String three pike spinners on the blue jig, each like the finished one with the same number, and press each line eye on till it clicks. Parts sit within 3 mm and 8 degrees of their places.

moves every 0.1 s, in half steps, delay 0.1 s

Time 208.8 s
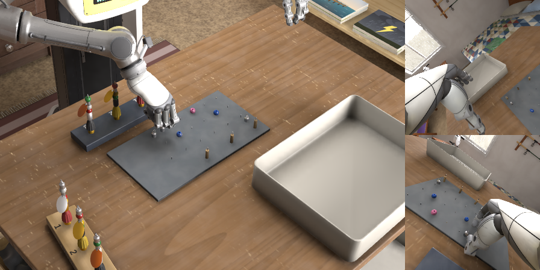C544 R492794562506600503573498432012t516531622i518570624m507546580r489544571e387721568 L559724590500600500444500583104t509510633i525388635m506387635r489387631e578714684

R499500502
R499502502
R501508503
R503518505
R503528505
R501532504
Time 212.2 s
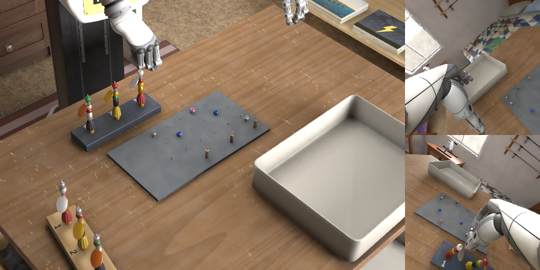C544 R480762580508600503567497426000t518538622i519563624m507547574r489545566e374704577 L559724590500600500444500583104t509510633i525388635m506387635r489387631e578714684

R490526518
R496516507
R499506504
hold
hold
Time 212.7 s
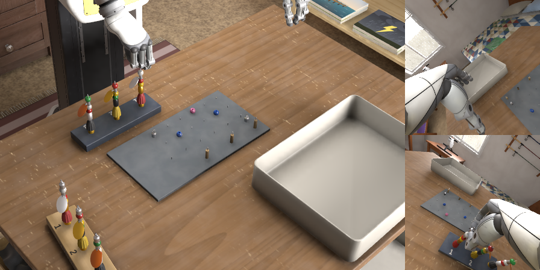C544 R478766583507600503567498426000t518538622i519563624m507547574r489545566e374704577 L559724590500600500444500583104t509510633i525388635m506387635r489387631e578714684

R499502502
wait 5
R499502502
R499504502
R499508502
R499510502
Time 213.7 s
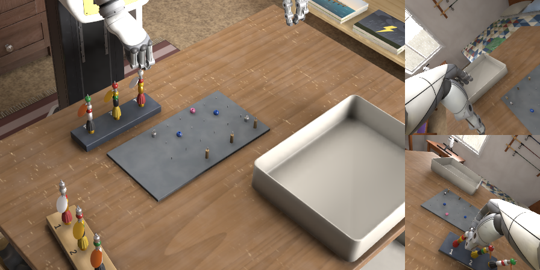C544 R478766583507600503567498426000t518538622i519563624m507547574r489545566e374704577 L559724590500600500444500583104t509510633i525388635m506387635r489387631e578714684

R499508502
R499508504
R499508504
R499508502
R499506502
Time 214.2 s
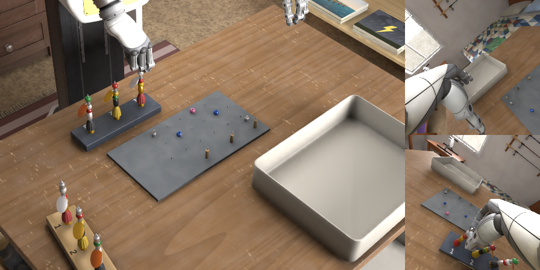C544 R478768583507600503567498426000t518539622i519563624m507547574r489545566e374705576 L559724590500600500444500583104t509510633i525388635m506387635r489387631e578714684

hold
hold
Rt500502499i501497499
Rt500501500i500499500
Rt500499500i500501500
hold
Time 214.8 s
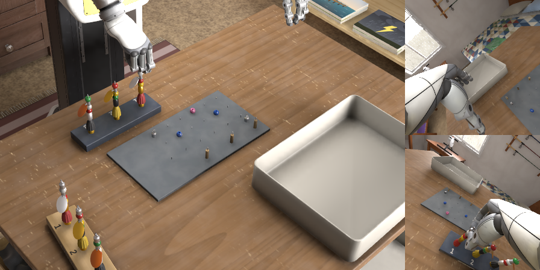C544 R478769583507600503567498426000t518539622i519564624m507547574r489545566e375705576 L559724590500600500444500583104t509510633i525388635m506387635r489387631e578714684

Rt500499500
Rt500499500i500501500
Rt499497500i499503500
Rt499493500i499507500m500500502r500499502
Ri499505500m500500504r500499503
